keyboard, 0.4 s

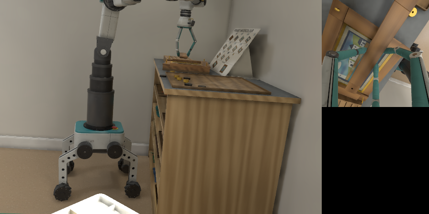R 128 123 1805, 0 100 0, -100 0 5, 47, tips 0 -31 200, 24 16 200, -25 16 200. Base. Camera 1016, 2 23 97, 100 -8 0

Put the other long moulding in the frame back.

> a51 w69 e2 x15
